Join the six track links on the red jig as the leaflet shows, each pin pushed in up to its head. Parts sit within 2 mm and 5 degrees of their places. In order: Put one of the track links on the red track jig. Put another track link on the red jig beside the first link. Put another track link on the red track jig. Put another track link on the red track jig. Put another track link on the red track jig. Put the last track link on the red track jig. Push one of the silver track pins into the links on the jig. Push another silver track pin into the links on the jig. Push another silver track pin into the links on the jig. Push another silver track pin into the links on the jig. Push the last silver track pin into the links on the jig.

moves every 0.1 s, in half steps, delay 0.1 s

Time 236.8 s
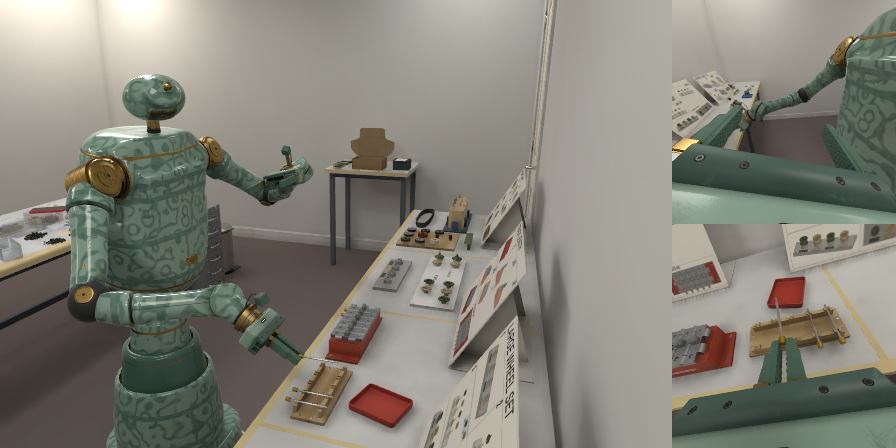C517 R476651497579554471466500406008e361618502 L446579609458506410413525543110e435606714

R503468623498500498500e524542560
R505480630e528542571
R505498632e530544580
R505508630e529540586
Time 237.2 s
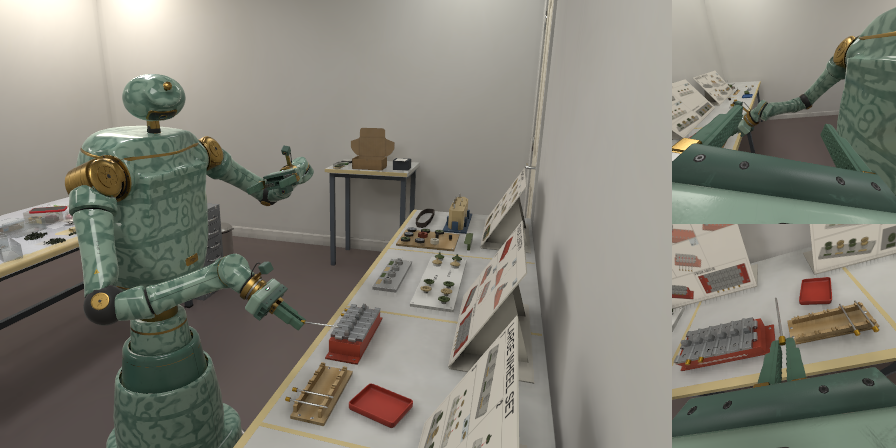C517 R477643521580553471466500406008e365626514 L446579609458506410413525543110e435606714

R504526628
R503540621
R503554601
R503562580
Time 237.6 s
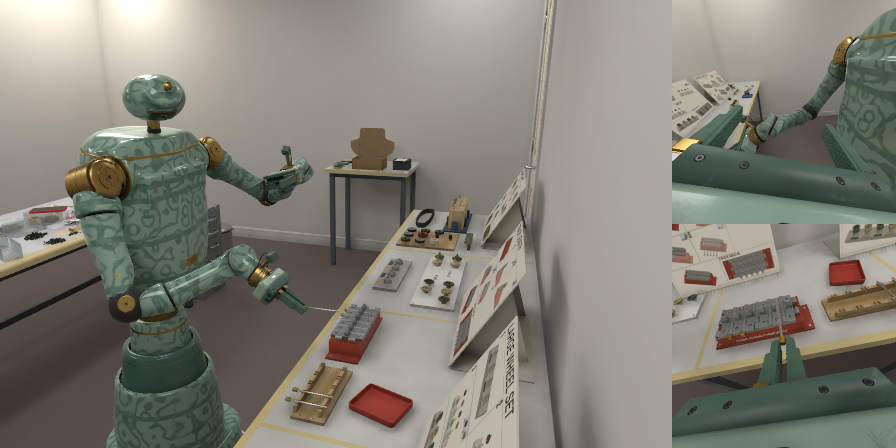C517 R477647547580552471466500406008e370633531 L446579609458506410413525543110e435606714

R501554551
R498540528
R498520510500500500500
hold
